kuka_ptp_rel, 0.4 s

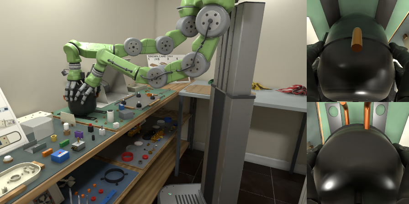R joints -6 53 21 19 142 116 -98, 688 -133 930, -2 0 -100, -41 -91 0, 107, tips 19 -61 149, 18 62 148, -18 74 145, -18 -73 145. L joints -30 18 37 54 148 97 67, 635 -108 929, 44 -20 -88, 40 91 0, 103, tips 19 57 149, 18 -61 148, -18 -71 147, -18 67 147. Torso joints 724. Base. Camera 381 1018 1248, -9 -95 -29, -100 9 2

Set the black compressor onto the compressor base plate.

R: PTP_REL {A1 -0.15, A2 -2.16, A3 2.50, A4 0.53, A5 -0.72, A6 1.25, A7 -0.75}
R: GRIP(91.8)
R: SET_thumb({thumb_x -0.9, thumb_y 12.3, thumb_z -1.7})
R: SET_index({index_x 0.0, index_y -17.3, index_z -5.4})
R: SET_middle({middle_x 0.0, middle_y -16.0, middle_z -1.0})
R: SET_ring({ring_x 0.5, ring_y 17.1, ring_z -1.8})
L: PTP_REL {A1 -0.23, A2 1.07, A3 -0.65, A4 -0.83, A5 -0.15, A6 -0.54, A7 0.39}
L: GRIP(87.6)
